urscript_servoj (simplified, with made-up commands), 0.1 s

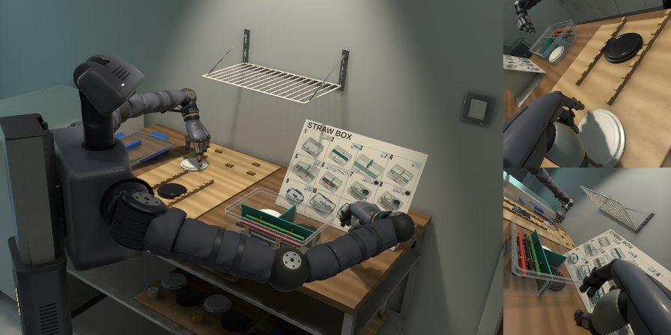R joints 71 37 -52 47 126 -82 -79, 657 -227 916, 9 49 -87, 14 86 50, 26, tips 15 26 124, 24 67 125, 6 67 125, -10 40 66, -22 39 59. L joints 83 63 -86 48 125 -95 -103, 517 506 842, 0 1 -100, -2 100 1, 72, tips 15 13 123, 15 -106 124, 7 -43 74, -10 -41 66, -22 -39 60. Torso joints 579. Base. Camera -247 -1222 1705, 46 78 -43, 87 -48 6
right: servoj([1.2351, 0.6493, -0.9083, 0.8208, 2.2033, -1.4267, -1.3702])
right: rq_move(186)
right: set_thumb([0.015, 0.026, 0.124])
right: set_index([0.024, 0.067, 0.125])
right: set_middle([0.006, 0.067, 0.125])
right: set_ring([-0.010, 0.040, 0.066])
right: set_little([-0.022, 0.039, 0.059])
left: servoj([1.4435, 1.0994, -1.4993, 0.8391, 2.1778, -1.6573, -1.8031])
left: rq_move(64)
left: set_thumb([0.015, 0.013, 0.123])
left: set_index([0.015, -0.106, 0.124])
left: set_middle([0.007, -0.043, 0.074])
left: set_ring([-0.010, -0.041, 0.066])
left: set_little([-0.022, -0.039, 0.060])
set_torso([0.579])
set_base([0.000, 0.000, 0.0000])

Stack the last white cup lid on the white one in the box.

right: rq_move(185)
right: set_index([0.024, 0.068, 0.126])
right: set_middle([0.006, 0.068, 0.125])
right: set_ring([-0.010, 0.041, 0.066])
right: set_little([-0.021, 0.039, 0.060])
left: servoj([1.4359, 1.1025, -1.4970, 0.8448, 2.1807, -1.6483, -1.8063])
left: rq_move(63)
left: set_ring([-0.010, -0.041, 0.065])
left: set_little([-0.021, -0.039, 0.060])
set_base([0.000, 0.000, -0.0003])
